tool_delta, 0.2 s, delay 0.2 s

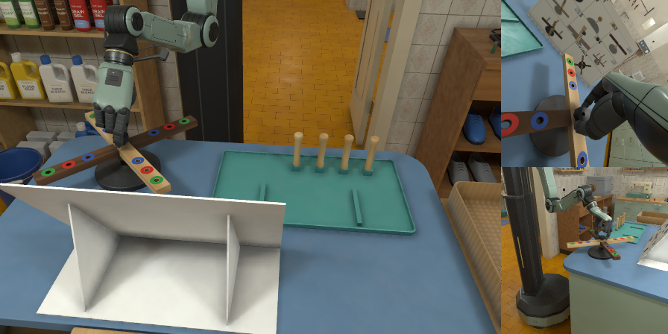R -310 519 798, -19 98 -1, 3 0 -100, 18, tips 20 30 148, 21 81 150, 8 54 76, -13 51 68. Camera 1480, 0 61 79, 100 0 0

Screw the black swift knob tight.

R498499501504528563485t502518495i502483495m500500500r500500499
